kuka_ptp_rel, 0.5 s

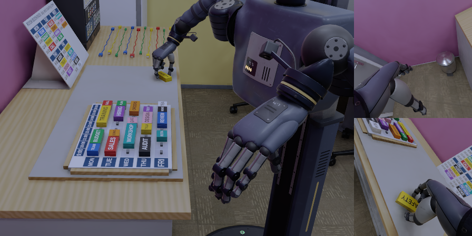R joints 69 136 -119 90 -17 43 77, 68 -650 31, 0 0 -100, 99 12 0, 28, tips 15 17 124, 15 77 125, 7 43 74, -10 40 66, -21 39 59. L joints 75 87 -50 126 80 -82 39, 440 360 276, 0 0 -100, -100 0 0, 96, tips 15 12 123, 21 -106 124, 4 -106 125, -13 -107 122, -28 -104 102. Torso joints 657. Base. Camera 790 743 638, -44 -77 -46, -88 48 3

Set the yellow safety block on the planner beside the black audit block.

R: GRIP(14.3)
R: SET_thumb({thumb_x 0.0, thumb_y 9.0, thumb_z 0.1})
R: SET_index({index_x 0.3, index_y -11.1, index_z 0.1})
R: SET_middle({middle_x -1.0, middle_y 0.0, middle_z 0.9})
R: SET_ring({ring_x -1.0, ring_y -0.1, ring_z 0.0})
